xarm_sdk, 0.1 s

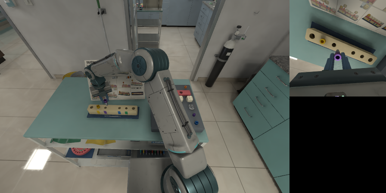R 501 391 144, -2 -1 -100, 44 -90 0, 21. Base. Camera 3 149 737, 66 -1 -75, -2 -100 0
arm.set_servo_cartesian([500.7, 391.2, 143.7, 180.0, 1.0, 25.8])
arm.set_gripper_position(159)
base.move(0.0, 0.0, 0.0)

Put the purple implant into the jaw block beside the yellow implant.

arm.set_servo_cartesian([505.6, 409.1, 135.1, 180.3, 0.5, 38.8])
arm.set_gripper_position(0)
